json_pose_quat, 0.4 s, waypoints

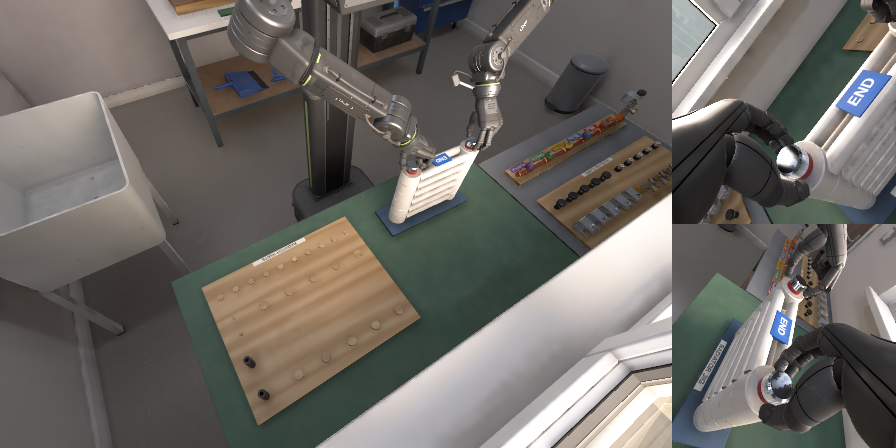R 495 -108 1031, 0 -2 -100, 26 97 -2, 34, tips 13 15 104, 20 62 105, 5 63 106, -9 34 55, -18 33 49. L 504 96 1030, -1 0 -100, -95 31 0, 37, tips 12 -14 105, 20 -64 106, 5 -64 105, -9 -34 54, -18 -33 50. Base. Camera 885 -584 1642, -46 29 -84, 51 86 2
{"right": {"position": [0.495, -0.108, 1.031], "rotation": [0.002, 0.129, 0.992, -0.008], "gripper": 0.034, "thumb": [0.013, 0.015, 0.104], "index": [0.020, 0.062, 0.105], "middle": [0.005, 0.063, 0.106], "ring": [-0.009, 0.034, 0.055], "little": [-0.018, 0.033, 0.049]}, "left": {"position": [0.504, 0.096, 1.030], "rotation": [0.003, 0.589, -0.808, 0.000], "gripper": 0.037, "thumb": [0.012, -0.014, 0.105], "index": [0.020, -0.064, 0.106], "middle": [0.005, -0.064, 0.105], "ring": [-0.009, -0.034, 0.054], "little": [-0.018, -0.033, 0.050]}, "base": [0.000, 0.000, 0.000]}

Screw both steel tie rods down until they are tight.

{"right": {"position": [0.494, -0.108, 1.032], "rotation": [0.002, -0.286, 0.958, -0.002], "thumb": [0.013, 0.016, 0.104], "middle": [0.006, 0.062, 0.106], "ring": [-0.009, 0.033, 0.055], "little": [-0.018, 0.032, 0.050]}, "left": {"position": [0.503, 0.095, 1.030], "rotation": [0.004, 0.657, -0.754, 0.000], "thumb": [0.012, -0.015, 0.104], "index": [0.020, -0.064, 0.105], "middle": [0.005, -0.065, 0.105], "ring": [-0.009, -0.033, 0.056]}}
